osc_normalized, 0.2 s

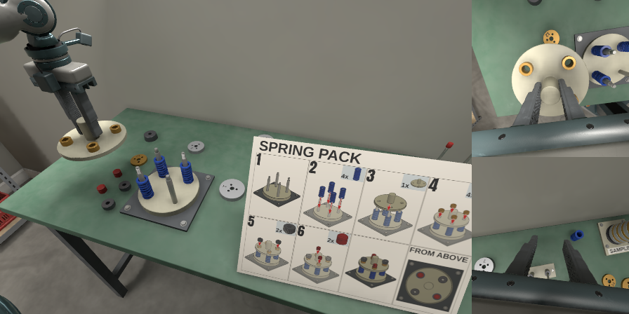R 796 -481 205, 46 -14 -88, -29 -96 0, 51. L 484 527 191, 0 0 -100, 1 -100 0, 34. Base. Head 17 41. Camera 136 26 522, 72 22 -66, 29 -96 0

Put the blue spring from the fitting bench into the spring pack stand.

[0.075, -0.276, -0.091, -0.008, -0.046, -0.036, 0.20, 0.000, 0.000, 0.000, 0.000, 0.000, 0.000, 0.63, 0.000, 0.000, 0.000, 0.000, 0.000]
